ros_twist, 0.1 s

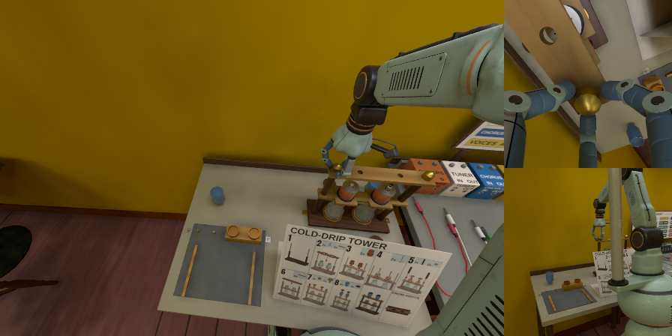R 441 9 1048, 0 -1 -100, -51 86 0, 30, tips 0 -23 147, 20 12 147, -20 11 146. Base. Head 6 52. Camera 47 218 1516, 61 6 -79, 10 -99 0

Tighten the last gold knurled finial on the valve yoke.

twist: {linear: {x: 0.000, y: 0.000, z: 0.000}, angular: {x: 0.00, y: 0.00, z: 0.00}}
gripper: {position: 0.021}
thumb: {thumb_x: 0.000, thumb_y: 0.034, thumb_z: 0.000}
index: {index_x: -0.022, index_y: -0.021, index_z: 0.001}
middle: {middle_x: 0.022, middle_y: -0.011, middle_z: 0.001}
cmd_vel: {linear: {x: 0.000, y: 0.000}, angular: {z: 0.00}}
head: {pan: 0.00, tilt: 0.00}
